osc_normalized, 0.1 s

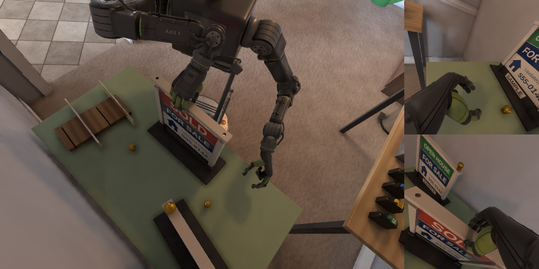R 391 73 376, 2 -1 -100, 96 -28 2, 27, tips 15 25 124, 21 66 125, 4 66 125, -13 65 121, -27 62 109. L 456 393 116, 67 -47 -57, -48 -86 14, 47, tips 15 -16 124, 24 -78 126, 6 -78 125, -10 -40 66, -21 -39 59. Base. Camera 756 210 961, -43 -8 -90, -38 92 10

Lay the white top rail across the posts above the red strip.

[-0.003, 0.002, -0.015, 0.000, 0.000, 0.000, 0.75, 0.000, 0.000, 0.000, 0.000, 0.000, 0.000, 0.000, 0.000, 0.000, 0.000, 0.000, 0.000, 0.000, 0.000, 0.000, 0.000, 0.000, 0.000, 0.000, 0.000, 0.000, 0.03, 0.000, 0.000, 0.000, 0.000, 0.000, 0.000, 0.000, 0.000, 0.000, 0.000, 0.000, 0.000, 0.000, 0.000, 0.000, 0.000, 0.000, 0.000]
